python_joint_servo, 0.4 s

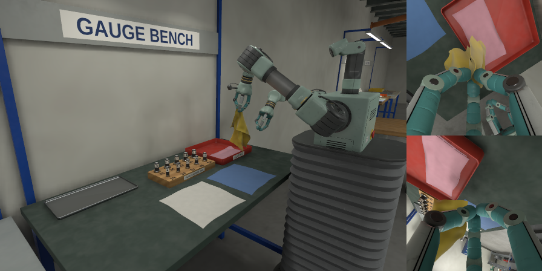R joints 90 53 -87 98 -88 75 18, 529 -181 1020, 10 59 -80, -99 2 -10, 2, tips 0 -6 145, 9 6 147, -9 5 147. L joints 128 13 -112 86 -92 91 39, 543 33 1165, 25 0 -97, 97 0 25, 5, tips 0 8 146, 10 -7 147, -9 -7 147. Torso joints 374. Base. Camera -192 1156 1372, 64 -72 -26, -75 -67 0
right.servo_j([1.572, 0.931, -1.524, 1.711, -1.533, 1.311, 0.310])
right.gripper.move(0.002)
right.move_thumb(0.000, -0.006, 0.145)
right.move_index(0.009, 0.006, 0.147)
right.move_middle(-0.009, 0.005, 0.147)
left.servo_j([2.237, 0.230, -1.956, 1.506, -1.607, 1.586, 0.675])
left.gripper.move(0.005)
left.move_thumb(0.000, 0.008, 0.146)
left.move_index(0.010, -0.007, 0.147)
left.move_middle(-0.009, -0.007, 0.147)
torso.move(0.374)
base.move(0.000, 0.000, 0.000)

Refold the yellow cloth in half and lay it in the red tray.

right.servo_j([1.511, 1.020, -1.480, 1.783, -1.427, 1.297, 0.270])
right.gripper.move(0.000)
right.move_thumb(0.000, -0.004, 0.144)
right.move_index(0.009, 0.005, 0.146)
right.move_middle(-0.008, 0.004, 0.147)
left.servo_j([2.279, 0.251, -1.913, 1.626, -1.570, 1.615, 0.759])
left.gripper.move(0.001)
left.move_thumb(0.000, 0.004, 0.145)
left.move_index(0.009, -0.005, 0.147)
left.move_middle(-0.008, -0.005, 0.147)
